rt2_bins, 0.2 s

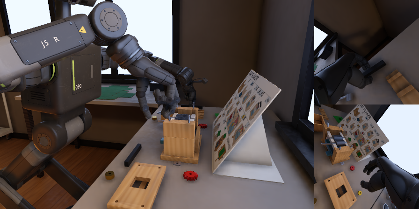R 448 -243 221, 0 0 -100, 85 53 0, 26, tips 15 26 125, 24 67 125, 6 67 125, -10 40 66, -21 39 59. L 459 520 19, -1 0 -100, -11 -99 0, 27, tips 15 -26 124, 23 -68 125, 6 -68 125, -10 -40 67, -21 -39 60. Base. Camera 573 -701 377, -25 93 -28, 97 25 -2

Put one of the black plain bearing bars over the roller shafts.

0 128 128 128 128 128 128 186 128 128 128 128 128 128 128 128 128 128 128 128 128 128 128 127 128 127 128 128 128 201 128 125 128 128 132 128 128 132 128 128 128 128 128 128 128 128 128 128
